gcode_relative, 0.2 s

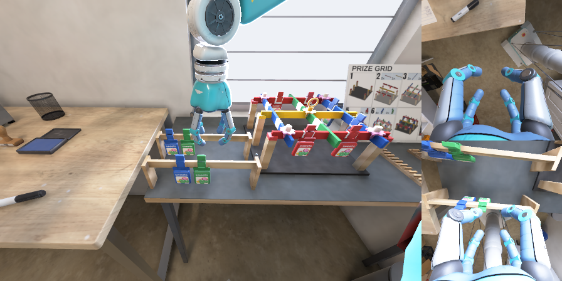R 393 -198 932, -2 1 -100, -95 -30 1, 48, tips 0 -31 123, 31 0 123, 0 30 123, -31 0 123. L 366 283 1082, 0 0 -100, 6 -100 0, 48, tips 0 31 123, 31 0 123, 0 -31 123, -31 0 123. Base. Head -32 38. Camera 150 -45 1141, 67 -42 -62, -53 -85 0

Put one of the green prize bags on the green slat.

T1 G91 G1 X6.1 Y17.4 Z-13.8 A-0.4 B-0.2 C-3.5 S47.6
T2 G91 G1 X0.0 Y0.0 Z0.0 A0.0 B0.0 C0.0 S48.2
